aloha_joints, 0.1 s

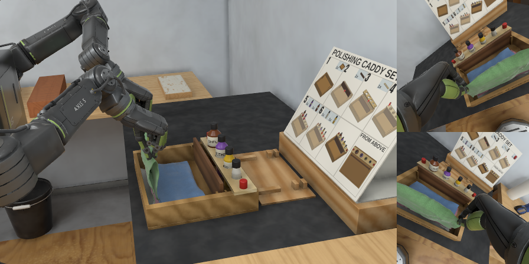R joints 87 67 -74 128 67 -78 62, 440 -229 168, -1 9 -100, 100 2 -1, 0, tips 15 38 126, 17 51 126, 7 45 63, -10 43 56, -22 42 51. L joints 116 15 -105 115 -108 77 -74, 433 -23 168, 0 -6 -100, -100 -3 0, 0, tips 15 -39 125, 16 -53 126, 6 -45 63, -10 -43 56, -22 -42 51. Torso joints 371. Base. Camera 371 -1125 591, 19 90 -39, 97 -22 -5
[2.028, 0.268, -1.837, 2.001, -1.882, 1.338, -1.291, 0.00, 0.015, -0.039, 0.125, 0.016, -0.053, 0.126, 0.006, -0.045, 0.063, -0.010, -0.043, 0.056, -0.022, -0.042, 0.051, 1.510, 1.176, -1.294, 2.240, 1.171, -1.368, 1.090, 0.00, 0.015, 0.038, 0.126, 0.017, 0.051, 0.126, 0.007, 0.045, 0.063, -0.010, 0.043, 0.056, -0.022, 0.042, 0.051, 0.371, 0.000, 0.000, 0.000]

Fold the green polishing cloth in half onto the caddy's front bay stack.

[2.017, 0.265, -1.846, 2.003, -1.897, 1.333, -1.281, 0.00, 0.016, -0.054, 0.120, 0.019, -0.039, 0.121, 0.006, -0.045, 0.063, -0.010, -0.043, 0.056, -0.022, -0.042, 0.051, 1.495, 1.179, -1.300, 2.243, 1.154, -1.355, 1.094, 0.00, 0.015, 0.055, 0.120, 0.019, 0.037, 0.120, 0.007, 0.045, 0.063, -0.010, 0.044, 0.056, -0.021, 0.042, 0.050, 0.371, 0.000, 0.000, 0.000]
